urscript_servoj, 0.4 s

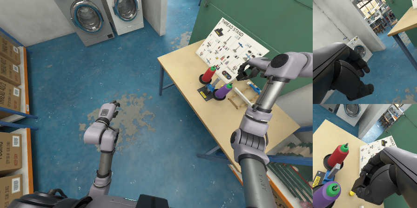R joints 49 22 84 31 -95 -17, 657 -394 281, 7 -3 -100, 95 31 6, 23, tips 15 27 124, 22 65 125, 5 65 125, -12 43 55, -28 40 51. L joints -22 2 137 -5 -53 5, 409 291 120, 43 6 -90, -90 -4 -43, 25, tips 15 -27 124, 22 -67 125, 5 -67 125, -11 -40 66, -27 -38 59. Torso joints 369. Base. Head 9 67. Camera 218 9 739, 39 6 -92, 16 -99 0
servoj([0.8594, 0.3785, 1.4702, 0.5354, -1.6522, -0.2957]) # right
rq_move(194) # right
set_thumb([0.015, 0.027, 0.124]) # right
set_index([0.022, 0.065, 0.125]) # right
set_middle([0.005, 0.065, 0.125]) # right
set_ring([-0.012, 0.043, 0.055]) # right
set_little([-0.028, 0.040, 0.051]) # right
servoj([-0.3834, 0.0356, 2.3913, -0.0858, -0.9242, 0.0860]) # left
rq_move(189) # left
set_thumb([0.015, -0.027, 0.124]) # left
set_index([0.022, -0.067, 0.125]) # left
set_middle([0.005, -0.067, 0.125]) # left
set_ring([-0.011, -0.040, 0.066]) # left
set_little([-0.027, -0.038, 0.059]) # left
set_torso([0.369])
set_base([0.000, 0.000, 0.0000])
set_head([0.1602, 1.1629])

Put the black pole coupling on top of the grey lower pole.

servoj([0.9903, 0.2886, 1.2810, 0.5836, -1.6942, -0.4979]) # right
rq_move(234) # right
set_thumb([0.018, 0.057, 0.113]) # right
set_index([0.021, 0.050, 0.120]) # right
set_middle([0.005, 0.050, 0.119]) # right
set_ring([-0.012, 0.042, 0.056]) # right
servoj([-0.3838, 0.0379, 2.3920, -0.0841, -0.9251, 0.0879]) # left
rq_move(190) # left
set_ring([-0.012, -0.041, 0.066]) # left
set_base([0.000, 0.000, -0.0001])
